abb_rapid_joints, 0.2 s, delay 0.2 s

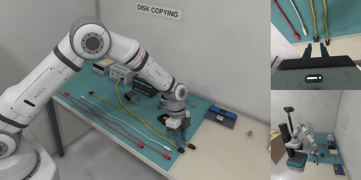R joints 27 40 92 -28 42 82, 585 -342 54, 0 -35 -94, 100 1 0, 30. Torso joints 409. Base. Camera 44 -546 637, 63 56 -54, 70 -72 7
MoveAbsJ [26.7,40.0,91.8,-27.7,42.1,82.4], vmax, fine, tool0;
g_MoveTo 29.7;
Set_torso [409.4];
Set_base [0.0,0.0,0.0];

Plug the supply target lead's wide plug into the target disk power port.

MoveAbsJ [26.6,40.7,92.0,-28.3,41.3,83.2], vmax, fine, tool0;
